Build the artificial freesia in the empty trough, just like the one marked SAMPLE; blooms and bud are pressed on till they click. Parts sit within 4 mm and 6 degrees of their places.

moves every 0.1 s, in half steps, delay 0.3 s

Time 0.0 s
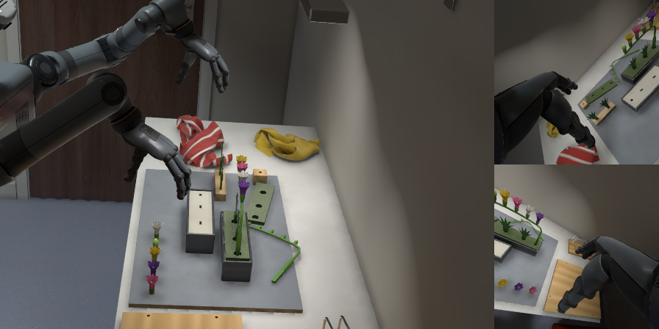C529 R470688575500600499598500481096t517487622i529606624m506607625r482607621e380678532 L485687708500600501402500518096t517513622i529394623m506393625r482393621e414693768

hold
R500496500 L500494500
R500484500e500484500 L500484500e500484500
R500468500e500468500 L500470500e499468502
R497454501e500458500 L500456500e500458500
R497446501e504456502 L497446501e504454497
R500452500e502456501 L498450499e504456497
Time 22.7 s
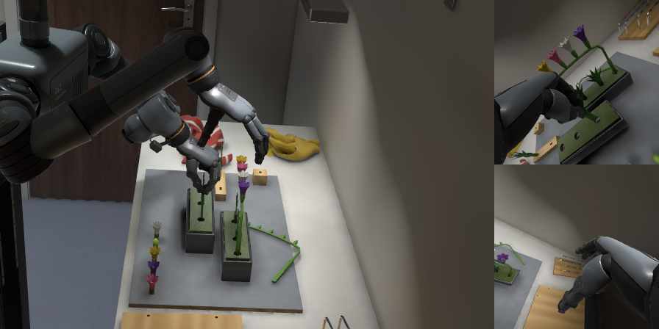C529 R506661568500600500598500482096t517487622i529606623m506607625r482607621e417650526 L494728639508600503400508504000t517459623i524446624m506448625r486457557e458716722

hold
hold
hold
L497500501
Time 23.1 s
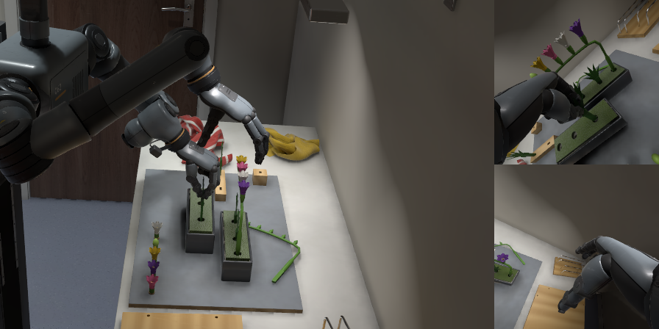C529 R506661568500600500598500482096t517487622i529606623m506607625r482607621e417650526 L494731639508600503400508504000t517459623i524446624m506448625r486457557e457717723

L497502501
L500506500
L500510500
L500510500
L500510500
L500510500
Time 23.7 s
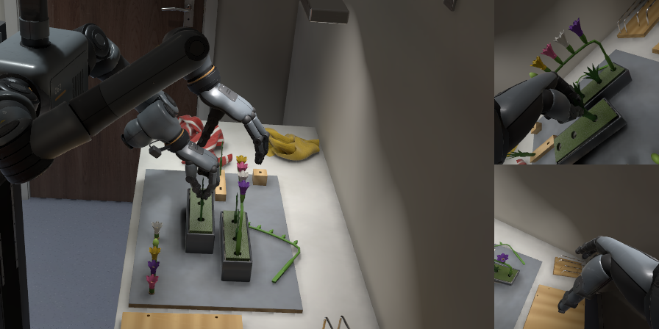C529 R506661568500600500598500482096t517487622i529606623m506607625r482607621e417650526 L494731639508600503400508504000t517459623i524446624m506448625r486457557e457717723

L500510500
L500510500
L499510502e502496505
L499510502
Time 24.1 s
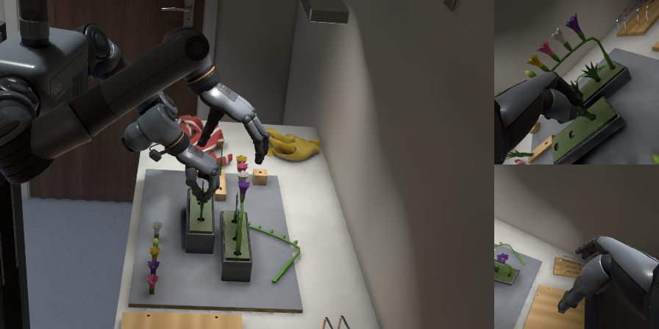C529 R506661568500600500598500482096t517487622i529606623m506607625r482607621e417650526 L494733639508600503400508504000t517459623i524446624m506448625r486457557e456718723

L500508500
L500510500
L500510500
L500510500
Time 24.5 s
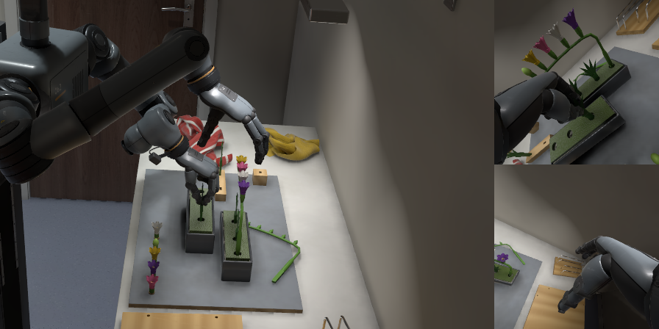C529 R506661568500600500598500482096t517487622i529606623m506607625r482607621e417650526 L494736639508600503400508504000t517459623i524446624m506448625r486457557e456717724

L500508500
L500508500
L500510500
L500510500
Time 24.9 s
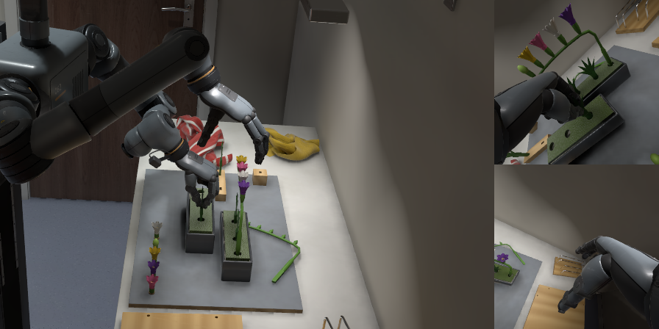C529 R506661568500600500598500482096t517487622i529606623m506607625r482607621e417650526 L494738639508600503400508504000t517459623i524446624m506448625r486457557e455718725

L500508500t500486495m500509495
hold
hold
hold
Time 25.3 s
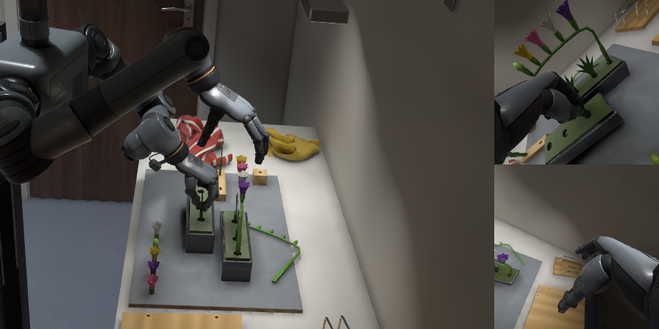C529 R506661568500600500598500482096t517487622i529606623m506607625r482607621e417650526 L494740639508600503400508504000t517459623i524446624m506448625r486457557e455718725

Lt501492497i500504498m500505497
L499502502t500499500i500501500m500501500
Lt500501500i500499500m500499500
L498500499t500501500i500498500m500498500
Lt500502500i500498500
L500500500t500502500i500497500m500498500
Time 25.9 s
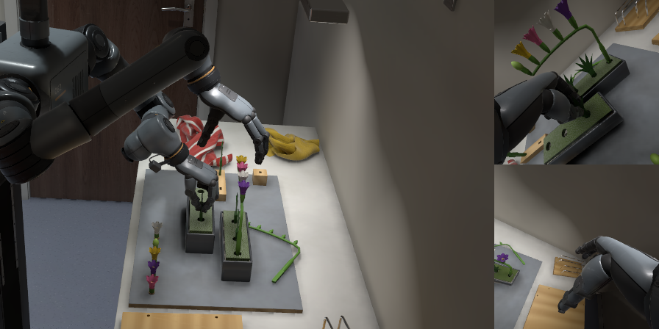C529 R506661568500600500598500482096t517487622i529606623m506607625r482607621e417650526 L494741639508600503400508504000t517461624i524445625m506447626r486457557e454718725

Lt500507499i501492500m500491499r500501503
Lt500510499i501490500m500488499r500502506
Lt500509500i501493501r500502507
Li500497500r500501506
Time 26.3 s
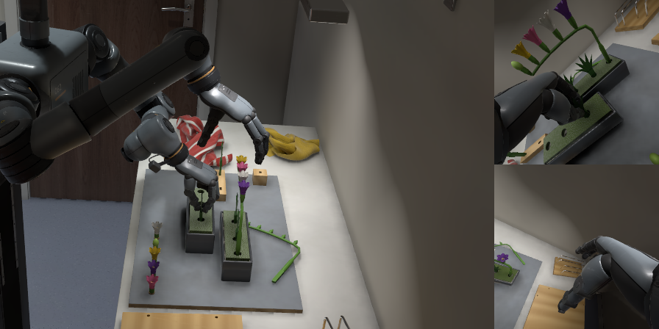C529 R506661568500600500598500482096t517487622i529606623m506607625r482607621e417650526 L494741639508600503400508504003t517463624i524442624m506445625r486457557e454718725

Lr500500504
hold
hold
L500478500t500504500i500495500m500496500r500500501
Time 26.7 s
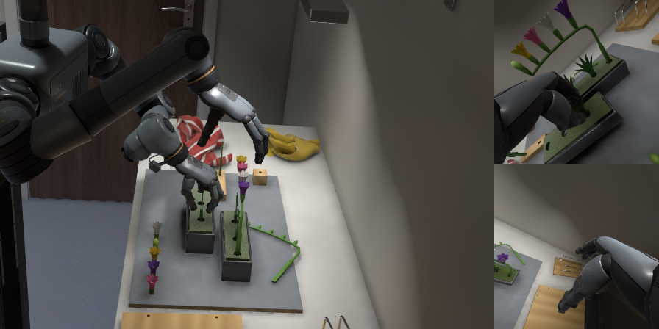C529 R506661568500600500598500482096t517487622i529606623m506607625r482607621e417650526 L494741639508600503400508504022t517473624i525434625m506434624r487460565e454718725

L501458503
L501448512
L503450529i500499500
L505472559499500502500e488484550
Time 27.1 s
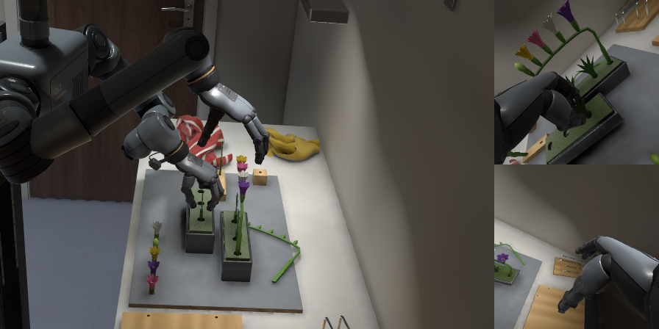C529 R506661568500600499598500482096t517487622i529606623m506607625r482607621e417650526 L494738639508600503400508504027t516475624i526431624m506431624r487459566e455718725

L508496585499498502500e467482582
L509510599499496502500e448480592
L510516602498496504500e436474593
L511516600500496504500e433466589
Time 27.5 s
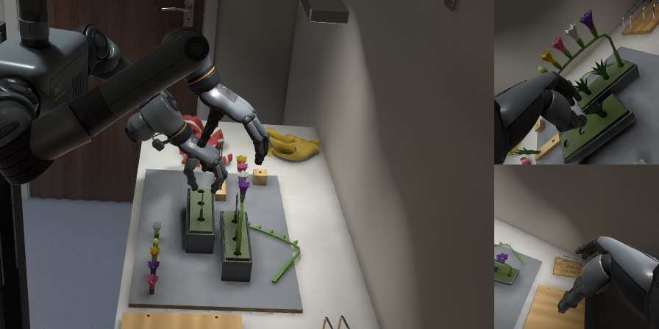C529 R506661568500600500598500482096t517487622i529606623m506607625r482607621e417650526 L494730647507600502400507504031t516477624i526429624m506430624r487459567e455716729

L512512599500494504500e426474574
L512508599498494504500e402512542
L514504599498494504500e392540514
L514500604499494502500e400534502
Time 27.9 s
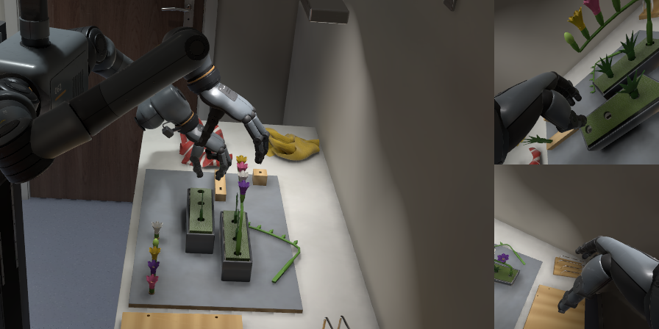C529 R506661568500600500598500482096t517487622i529606623m506607625r482607621e417650526 L497733669505600502400505501031t516477624i526429624m506430624r487459567e442710749

L515496602501494503500e424508512
L516492600501494503500e440488521
L517488599499496502500e449482521
L515490589499496502500
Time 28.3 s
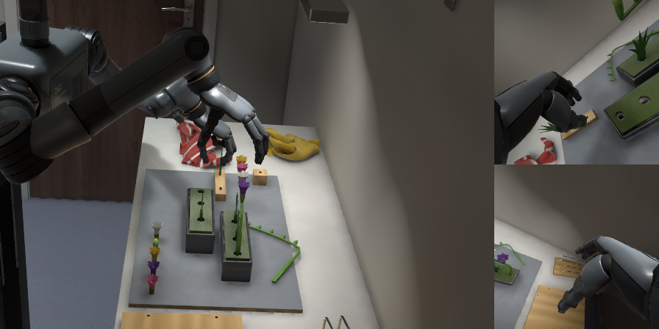C529 R506661568500600500598500482096t517487622i529606623m506607625r482607621e417650526 L500733690502600500400502497031t516477624i526429624m506430624r487459567e421714755

L512494576
L510504555
L505514534
L502512514
